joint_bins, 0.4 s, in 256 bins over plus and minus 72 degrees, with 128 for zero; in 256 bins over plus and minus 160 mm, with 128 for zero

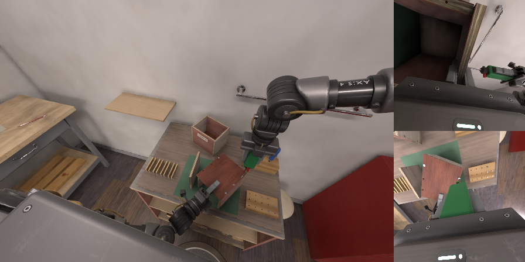R joints 108 10 -114 106 -66 11 4, 480 -82 327, 0 0 -100, 2 -100 0, 42. L joints 6 22 -79 99 49 0 -75, 416 23 161, 87 -49 0, 0 0 100, 11. Torso joints 909. Base. Camera 125 25 806, 66 21 -72, 30 -95 0

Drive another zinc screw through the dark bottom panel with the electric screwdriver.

128 127 128 127 128 128 128 73 128 128 128 128 128 128 128 0 128 128 128 128
